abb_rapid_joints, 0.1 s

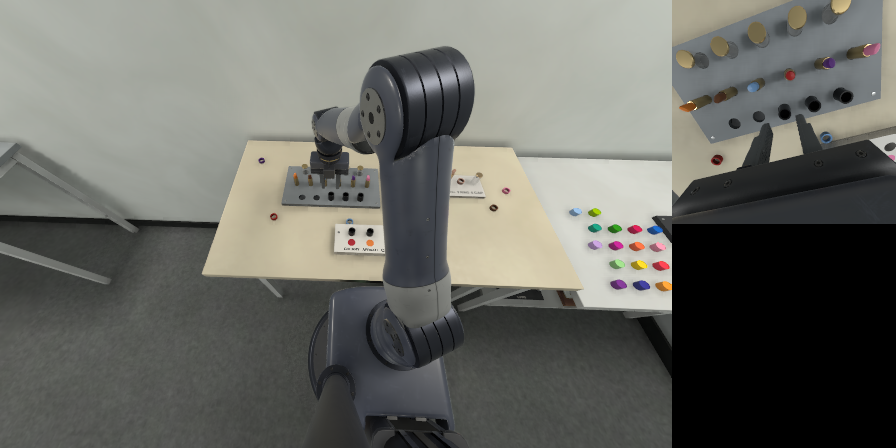R joints -24 38 84 0 58 24, 491 192 88, 0 0 -100, 0 -100 0, 36. Torso joints 505. Base. Camera 8 157 664, 50 2 -87, 4 -100 0
MoveAbsJ [-24.0,38.2,83.7,0.1,58.1,23.9], vmax, fine, tool0;
g_MoveTo 35.7;
Set_torso [505.1];
Set_base [0.0,0.0,0.0];

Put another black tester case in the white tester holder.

MoveAbsJ [-24.0,38.7,84.1,0.1,57.1,23.9], vmax, fine, tool0;
Set_base [0.1,-0.1,0.0];
